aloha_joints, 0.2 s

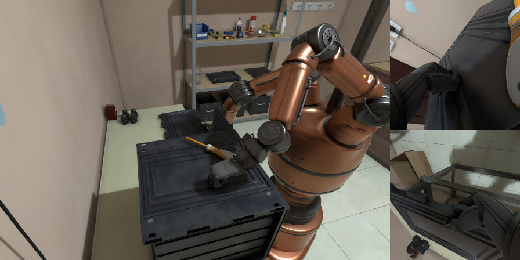R joints -1 100 -50 95 21 -46 -138, 451 -459 5, 72 -69 0, -1 0 -100, 14, tips 12 21 104, 19 48 106, 1 48 105, -10 48 102. L joints -34 60 -69 100 119 36 -103, 616 249 305, 21 -1 -98, -98 0 -21, 0, tips 29 -56 84, 17 -36 53, 5 -33 54, -8 -32 49. Torso joints 287. Camera 776 612 788, -21 -78 -59, -97 26 1
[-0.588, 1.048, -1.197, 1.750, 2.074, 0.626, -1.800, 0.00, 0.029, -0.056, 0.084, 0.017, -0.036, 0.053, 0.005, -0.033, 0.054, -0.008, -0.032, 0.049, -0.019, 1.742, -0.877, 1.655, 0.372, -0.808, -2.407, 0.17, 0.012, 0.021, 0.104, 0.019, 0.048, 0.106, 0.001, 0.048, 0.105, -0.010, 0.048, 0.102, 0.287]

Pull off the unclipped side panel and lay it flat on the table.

[-0.582, 1.058, -1.194, 1.749, 2.084, 0.627, -1.809, 0.00, 0.028, -0.051, 0.088, 0.017, -0.036, 0.053, 0.005, -0.033, 0.054, -0.008, -0.032, 0.050, -0.018, 1.742, -0.878, 1.654, 0.372, -0.807, -2.406, 0.21, 0.012, 0.019, 0.104, 0.017, 0.051, 0.106, 0.001, 0.051, 0.105, -0.010, 0.051, 0.102, 0.287]
